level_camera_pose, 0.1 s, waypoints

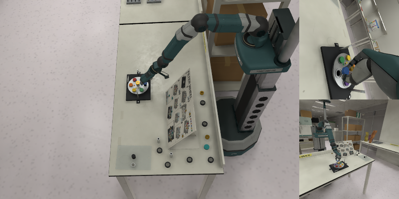R -120 1595 1110, -16 95 28, -87 0 -50, 12, tips 14 28 124, 15 66 125, 7 45 63. Base. Camera 2565, -5 85 52, 100 6 0
R470899527484595528413500450012t500500500i500500500m500500500 B500500500

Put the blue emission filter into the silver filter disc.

R469899528483594529414500449000t501509498i501491497m500499501
